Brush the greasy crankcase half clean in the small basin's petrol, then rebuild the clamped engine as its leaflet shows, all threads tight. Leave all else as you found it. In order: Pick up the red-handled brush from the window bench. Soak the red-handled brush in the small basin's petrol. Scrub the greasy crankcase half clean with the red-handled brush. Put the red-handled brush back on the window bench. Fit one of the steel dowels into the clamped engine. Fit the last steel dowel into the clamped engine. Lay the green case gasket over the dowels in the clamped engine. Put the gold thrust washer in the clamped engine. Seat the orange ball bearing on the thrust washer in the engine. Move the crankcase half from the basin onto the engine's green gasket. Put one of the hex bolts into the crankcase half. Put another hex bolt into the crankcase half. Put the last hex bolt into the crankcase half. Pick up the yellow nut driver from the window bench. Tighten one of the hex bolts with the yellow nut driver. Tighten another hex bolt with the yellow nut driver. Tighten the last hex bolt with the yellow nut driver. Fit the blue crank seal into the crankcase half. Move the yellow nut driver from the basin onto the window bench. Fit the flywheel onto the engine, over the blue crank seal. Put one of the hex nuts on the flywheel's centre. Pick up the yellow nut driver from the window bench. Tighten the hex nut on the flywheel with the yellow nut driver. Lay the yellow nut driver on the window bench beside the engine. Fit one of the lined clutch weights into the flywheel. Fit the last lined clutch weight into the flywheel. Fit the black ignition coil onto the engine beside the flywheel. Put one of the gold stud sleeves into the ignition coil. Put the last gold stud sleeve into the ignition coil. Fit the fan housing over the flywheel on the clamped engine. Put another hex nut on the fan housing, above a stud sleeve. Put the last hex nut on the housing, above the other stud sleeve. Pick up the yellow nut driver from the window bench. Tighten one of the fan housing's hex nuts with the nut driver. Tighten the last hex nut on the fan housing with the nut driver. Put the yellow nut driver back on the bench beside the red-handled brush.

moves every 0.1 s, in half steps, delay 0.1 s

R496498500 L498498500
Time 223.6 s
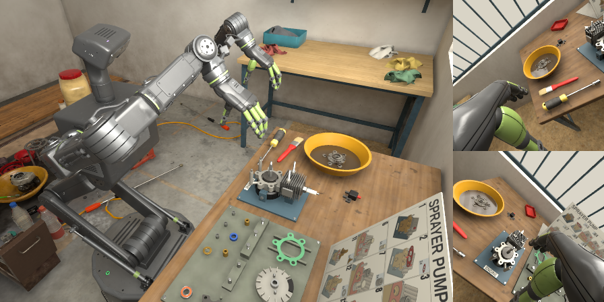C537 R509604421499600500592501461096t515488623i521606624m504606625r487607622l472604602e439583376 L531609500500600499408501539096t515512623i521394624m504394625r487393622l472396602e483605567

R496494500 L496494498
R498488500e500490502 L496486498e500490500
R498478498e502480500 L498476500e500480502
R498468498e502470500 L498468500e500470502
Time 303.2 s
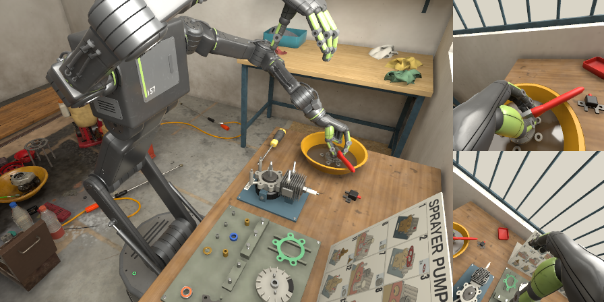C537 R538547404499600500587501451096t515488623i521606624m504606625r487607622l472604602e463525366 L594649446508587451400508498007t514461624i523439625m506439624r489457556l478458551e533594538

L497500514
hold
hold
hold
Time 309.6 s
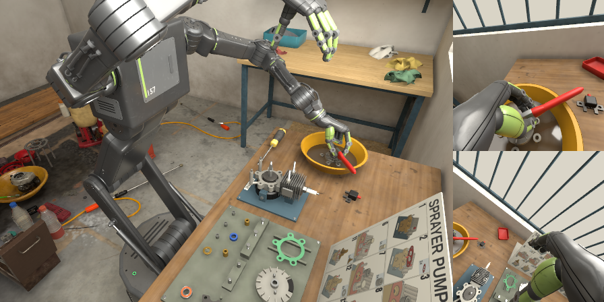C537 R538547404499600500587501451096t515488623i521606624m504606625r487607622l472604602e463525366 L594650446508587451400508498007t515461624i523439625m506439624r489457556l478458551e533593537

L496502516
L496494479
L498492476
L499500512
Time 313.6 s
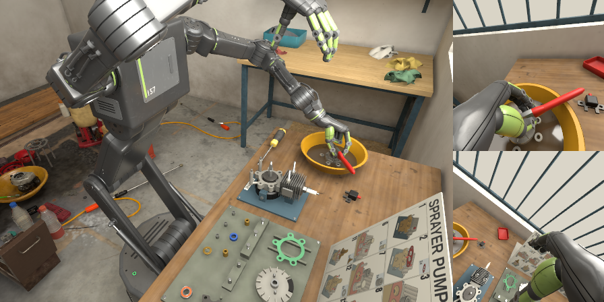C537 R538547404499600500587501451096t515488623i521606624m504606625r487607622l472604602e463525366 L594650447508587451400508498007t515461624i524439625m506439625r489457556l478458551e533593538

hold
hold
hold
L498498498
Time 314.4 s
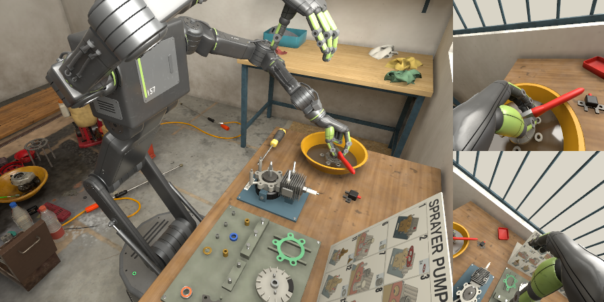C537 R538547404499600500587501451096t515488623i521606624m504606625r487607622l472604602e463525366 L594650447508587451400508498007t515461624i524439625m506439625r489457556l478458551e533594538

L515438510528500503500
L521454514532500505500
L524462517534500505500
L528466519536500506500
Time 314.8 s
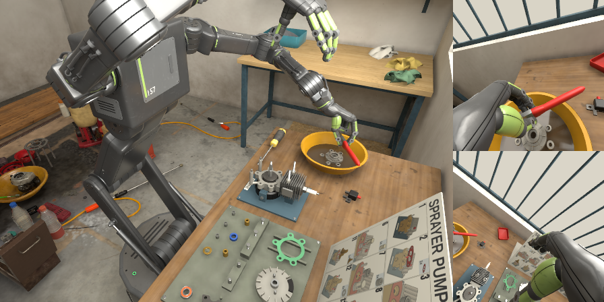C537 R538547404499600500587501451096t515488623i521606624m504606625r487607622l472604602e463525366 L598639450506595469400506499007t515461624i524439625m506439625r489457556l478458551e537586534

L530474519534500505500
L528486517532500503500e519474456
L517510512522500502500e511490467
L506528505510500501500
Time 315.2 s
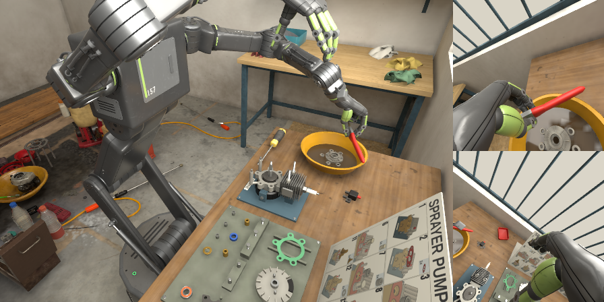C537 R538547404499600500587501451096t515488623i521606624m504606625r487607622l472604602e463525366 L604635455502600494400502500007t515461624i524439625m506439625r489457556l478458551e541581526

L498524502504500500500
hold
hold
hold
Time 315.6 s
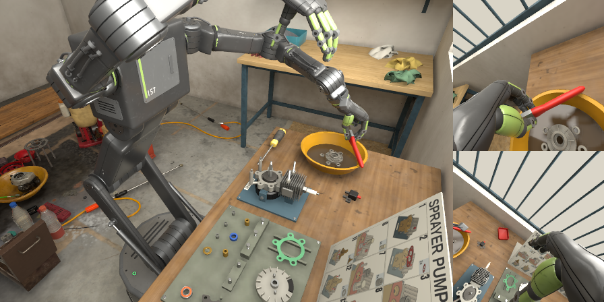C537 R538547404499600500587501451096t515488623i521606624m504606625r487607622l472604602e463525366 L605639456501600499400501500007t515461624i524439625m506439625r489457556l478458551e541582524

L490474497488502499500
L483456494472506499500
L465468490454510499500
L447490485441512502500
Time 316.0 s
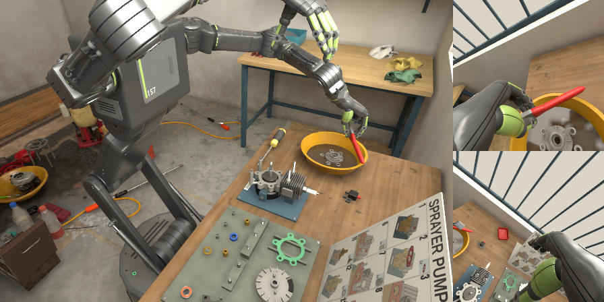C537 R538547404499600500587501451096t515488623i521606624m504606625r487607622l472604602e463525366 L604635455501599489400501502007t515461624i524439625m506439625r489457556l478458551e540581529

L440506480435512503500
L440514476433512505500
L442518474433512507500
L444520474433512507500
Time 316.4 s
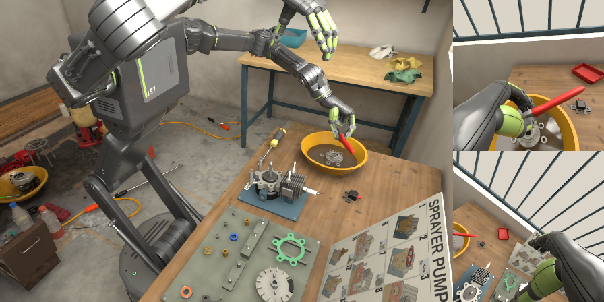C537 R538547404499600500587501451096t515488623i521606624m504606625r487607622l472604602e463525366 L592635449496584445401502510007t515461624i524439625m506439625r489457556l478458551e532586545

L444528476433514509500
L450538479437514510500
L467546487451510509500
L483548494469506507500
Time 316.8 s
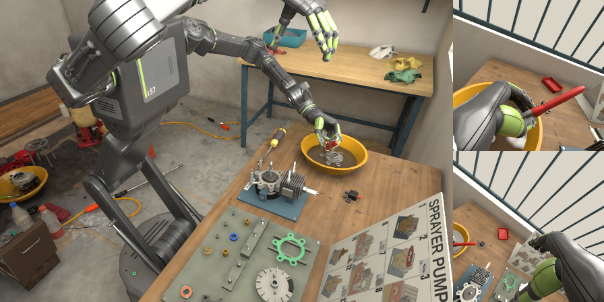C537 R538547404499600500587501451096t515488623i521606624m504606625r487607622l472604602e463525366 L580640443484547413402503520007t515461624i524439625m506439625r489457556l478458551e525596550

L492528497486502503500
hold
hold
hold
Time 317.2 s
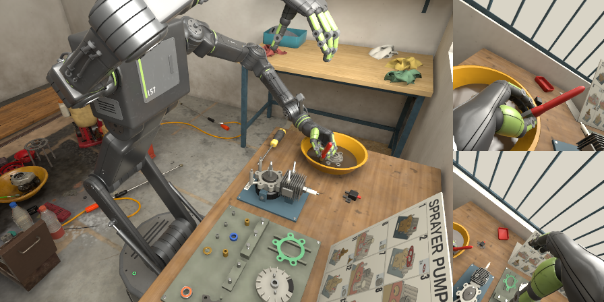C537 R538547404499600500587501451096t515488623i521606624m504606625r487607622l472604602e463525366 L578647442481534408402503522007t515461624i524439625m506439625r489457556l478458551e525600547

hold
hold
L498500498
L496498498
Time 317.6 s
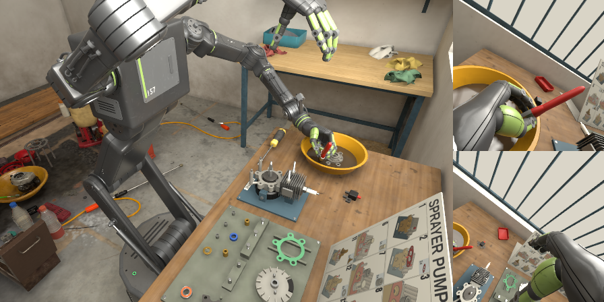C537 R538547404499600500587501451096t515488623i521606624m504606625r487607622l472604602e463525366 L578646442481534408402503522007t515461624i524439625m506439625r489457556l478458551e525600547

L496474500506498499500
L502450502514494497500
L519452506533486493500e488498515
L539470512553480489500e498506498
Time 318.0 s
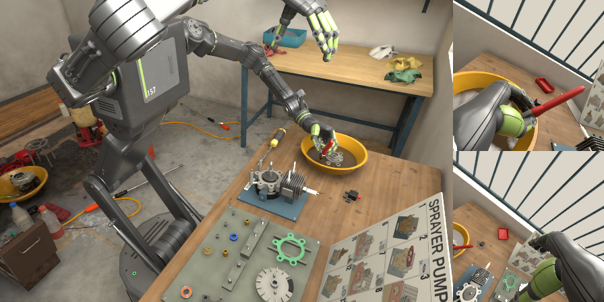C537 R538547404499600500587501451096t515488623i521606624m504606625r487607622l472604602e463525366 L579642442483539409402503520007t515461624i524439625m506439625r489457556l478458551e524599549

L551490515563476490500e517502476
L551506513563474492500e531500457
L539526508553478495500
L522544504540484498500
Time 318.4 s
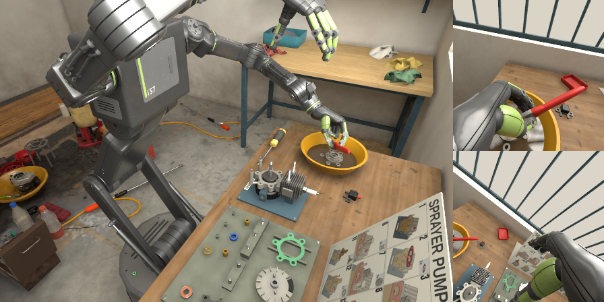C537 R538547404499600500587501451096t515488623i521606624m504606625r487607622l472604602e463525366 L590641446501574433400504503007t515461624i524439625m506439625r489457556l478458551e526599545

L508536501522490498500
L500520500508496499500
hold
hold
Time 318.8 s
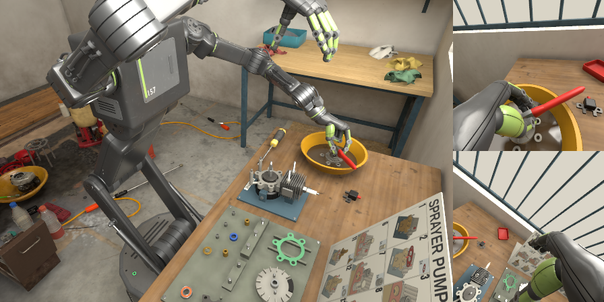C537 R538547404499600500587501451096t515488623i521606624m504606625r487607622l472604602e463525366 L594649447506586449400505496007t515461624i524439625m506439625r489457556l478458551e529602539

Lt505475489i498514495m499510496
L496498498
hold
L497498492
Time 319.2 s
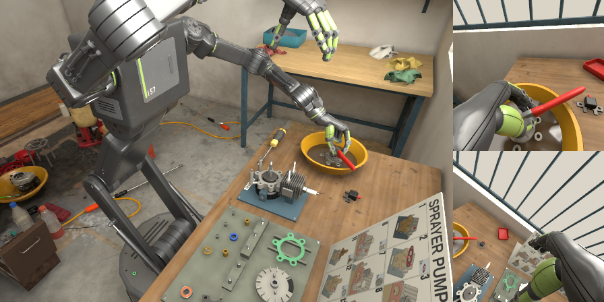C537 R538547404499600500587501451096t515488623i521606624m504606625r487607622l472604602e463525366 L594649447506586449400505496007t515461624i524439625m506439625r489457556l478458551e529602539

L497498490
L497502508
L498504524
L498498500
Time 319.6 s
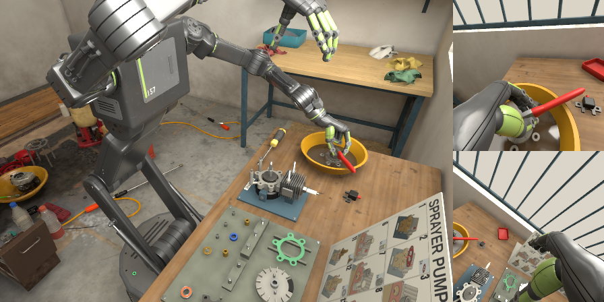C537 R538547404499600500587501451096t515488623i521606624m504606625r487607622l472604602e463525366 L594650447506586449400505496007t515461624i524439625m506439625r489457556l478458551e529603538

L497490472
L497496492
L498504524
L497498506
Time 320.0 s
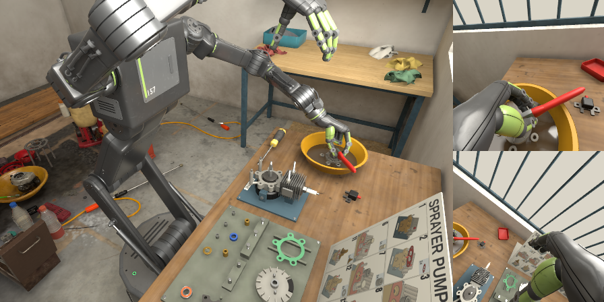C537 R538547404499600500587501451096t515488623i521606624m504606625r487607622l472604602e463525366 L594650446506586449400505496007t515461624i524439625m506439625r489457556l478458551e529603538

L498490476
L497496492
L498504524
L497500506
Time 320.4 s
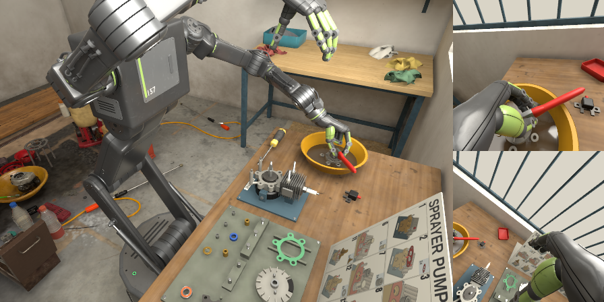C537 R538547404499600500587501451096t515488623i521606624m504606625r487607622l472604602e463525366 L594649446506586449400505496007t515461624i524439625m506439625r489457556l478458551e529603538

L496492476
L497496492
L498504524
L497498506e502492504
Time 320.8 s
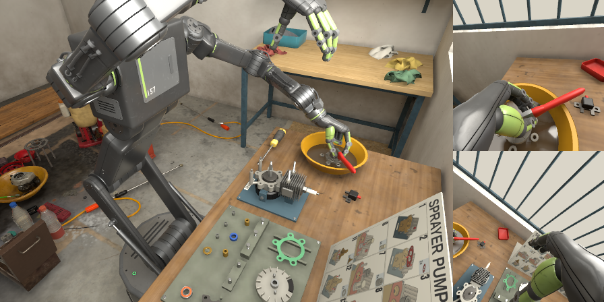C537 R538547404499600500587501451096t515488623i521606624m504606625r487607622l472604602e463525366 L594650446506586449400505496007t515461624i524439625m506439625r489457556l478458551e528604537

L498490476
L497496492
L498504524
L497498506
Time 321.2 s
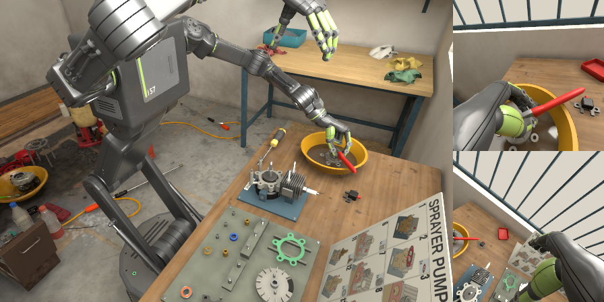C537 R538547404499600500587501451096t515488623i521606624m504606625r487607622l472604602e463525366 L594649446506586449400505496007t515461624i524439625m506439625r489457556l478458551e529603538

L498490476
L497496492
L498504524
L497498506
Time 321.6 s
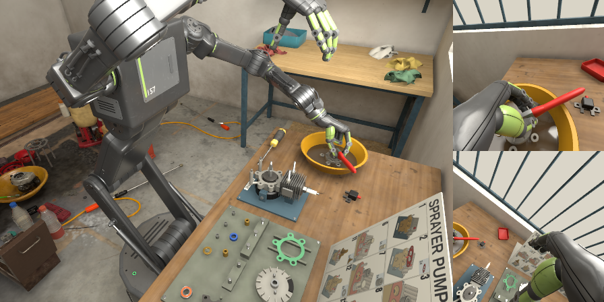C537 R538547404499600500587501451096t515488623i521606624m504606625r487607622l472604602e463525366 L594649446506586449400505496007t515461624i524439625m506439625r489457556l478458551e529603538

L498490476
L497496492
L496506524
L497500506
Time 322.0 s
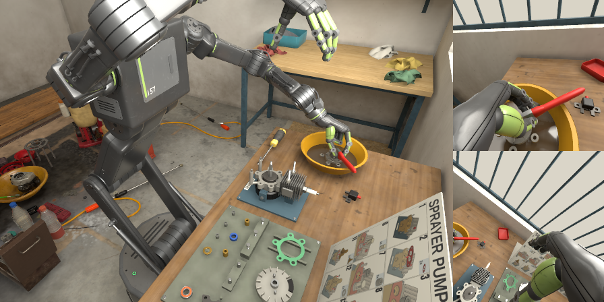C537 R538547404499600500587501451096t515488623i521606624m504606625r487607622l472604602e463525366 L594649446506586449400505496007t515461624i524439625m506439625r489457556l478458551e528603537

L498490476
L497496492
L496504524
L497498506
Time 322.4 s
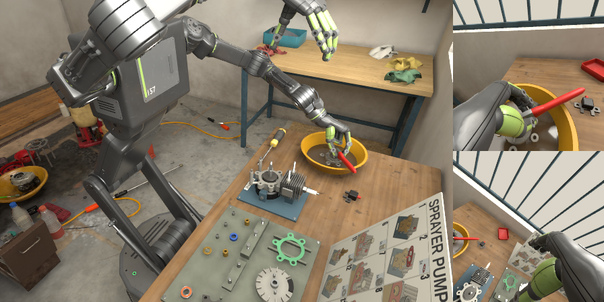C537 R538547404499600500587501451096t515488623i521606624m504606625r487607622l472604602e463525366 L594650446506586449400505496007t515461624i524439625m506439625r489457556l478458551e528603537

L498490476e510500479
L497496492e507494495
L498504524e494492519
L497500506
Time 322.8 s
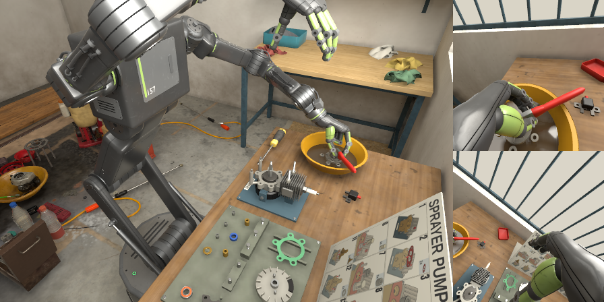C537 R538547404499600500587501451096t515488623i521606624m504606625r487607622l472604602e463525366 L594649446506586449400505496007t515461624i524439625m506439625r489457556l478458551e529603538

L498490476
L497496492
L498504524
L497498506
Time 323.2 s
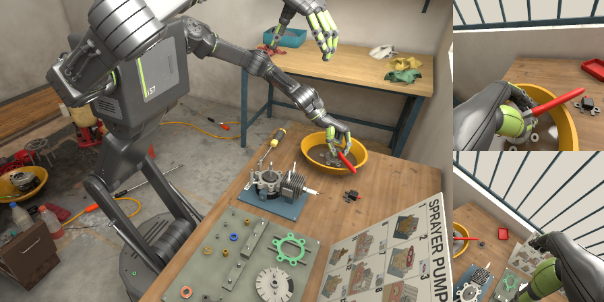C537 R538547404499600500587501451096t515488623i521606624m504606625r487607622l472604602e463525366 L594650446506586449400505496007t515461624i524439625m506439625r489457556l478458551e529603538

L498490476
L497496492
L498504524
L497498506
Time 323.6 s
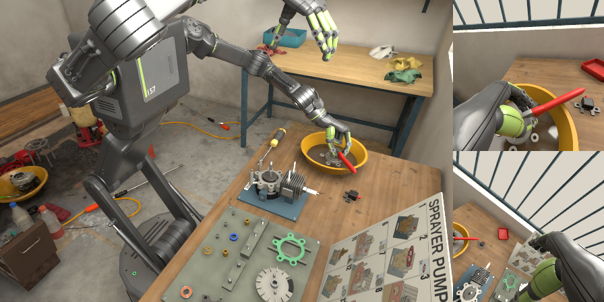C537 R538547404499600500587501451096t515488623i521606624m504606625r487607622l472604602e463525366 L594649445506586449400505496007t515461624i524439625m506439625r489457556l478458551e528603537

L497490474
L496494479
L497500508
L499500514
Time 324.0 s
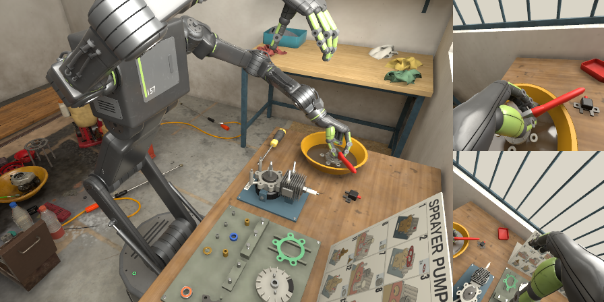C537 R538547404499600500587501451096t515488623i521606624m504606625r487607622l472604602e463525366 L594649445506586449400505496007t515461624i524439625m506439625r489457556l478458551e529604537

L497498506
hold
hold
L497498494
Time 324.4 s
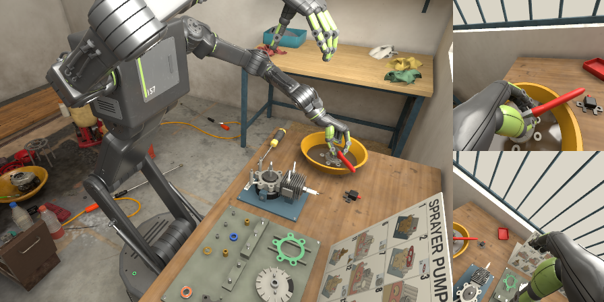C537 R538547404499600500587501451096t515488623i521606624m504606625r487607622l472604602e463525366 L594650447506586449400505496007t515461624i524439625m506439625r489457556l478458551e528603538

L497498492
L497500508
L498502524
L498498500
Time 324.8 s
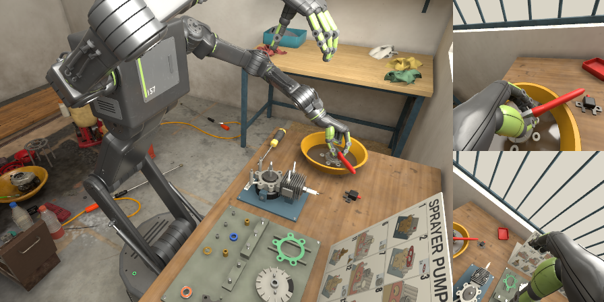C537 R538547404499600500587501451096t515488623i521606624m504606625r487607622l472604602e463525366 L594650447506586449400505496007t515461624i524439625m506439625r489457556l478458551e528603538

L499490470e513502475
L497494490
L496504524
L497498506
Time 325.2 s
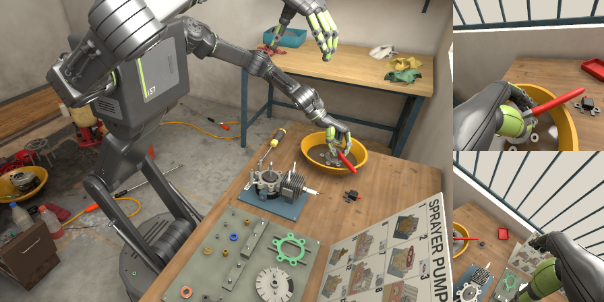C537 R538547404499600500587501451096t515488623i521606624m504606625r487607622l472604602e463525366 L594650446506586449400505496007t515461624i524439625m506439625r489457556l478458551e529603537

L498490476
L497496492
L498504524
L497500506
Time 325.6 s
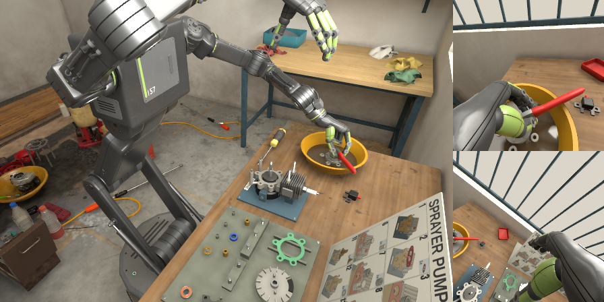C537 R538547404499600500587501451096t515488623i521606624m504606625r487607622l472604602e463525366 L594650446506586449400505496007t515461624i524439625m506439625r489457556l478458551e529603537

L496492476
L497496492
L498504524
L497498506
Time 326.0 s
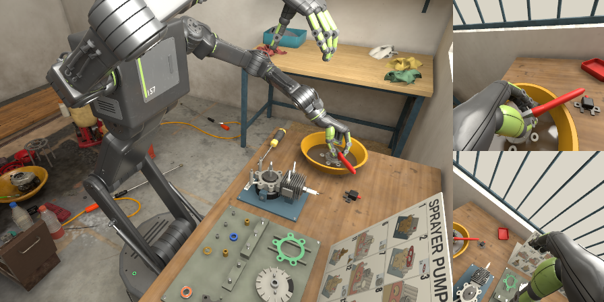C537 R538547404499600500587501451096t515488623i521606624m504606625r487607622l472604602e463525366 L594650446506586449400505496007t515461624i524439625m506439625r489457556l478458551e528603537

L498492476
L497496492
L498504524
L497498506e502492504
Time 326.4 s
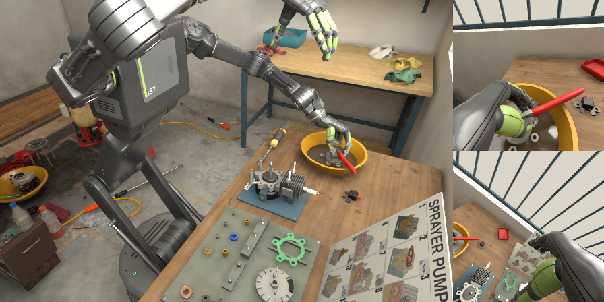C537 R538547404499600500587501451096t515488623i521606624m504606625r487607622l472604602e463525366 L594650446506586449400505496007t515461624i524439625m506439625r489457556l478458551e528604537

L496492476
L497496492
L498502524
L497498506
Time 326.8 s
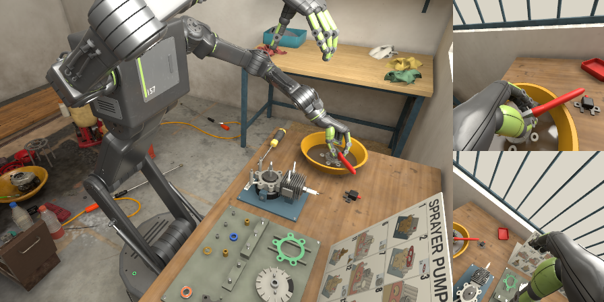C537 R538547404499600500587501451096t515488623i521606624m504606625r487607622l472604602e463525366 L594650446506586449400505496007t515461624i524439625m506439625r489457556l478458551e529603537

L498492476
L497496492
L498502524
L497498506
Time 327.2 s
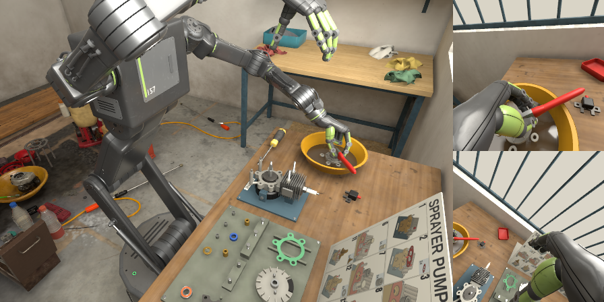C537 R538547404499600500587501451096t515488623i521606624m504606625r487607622l472604602e463525366 L594650446506586449400505496007t515461624i524439625m506439625r489457556l478458551e528603537

L498492476
L497496492
L498504524
L497498506
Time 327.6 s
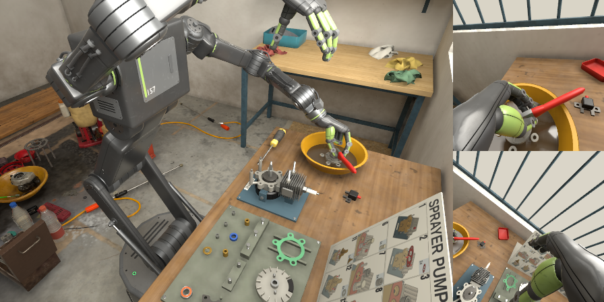C537 R538547404499600500587501451096t515488623i521606624m504606625r487607622l472604602e463525366 L594650446506586449400505496007t515461624i524439625m506439625r489457556l478458551e528603537

L496492476
L497496492
L498504524t505476489i497515494
L497498506
